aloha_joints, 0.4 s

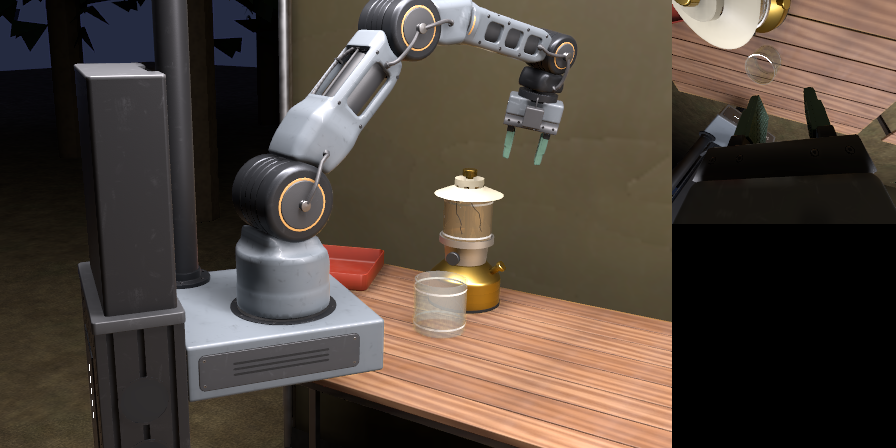R joints -13 35 69 10 81 135, 570 147 341, -11 16 -98, 81 -56 -18, 46. Torso joints 526. Base. Camera -268 -1052 588, 35 90 -26, 93 -36 1
[-0.219, 0.604, 1.197, 0.179, 1.417, 2.363, 0.49, 0.526, 0.000, 0.000, 0.000]

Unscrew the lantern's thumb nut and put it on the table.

[-0.437, 0.690, 1.026, 0.075, 1.444, 2.541, 0.49, 0.526, 0.000, 0.000, 0.000]
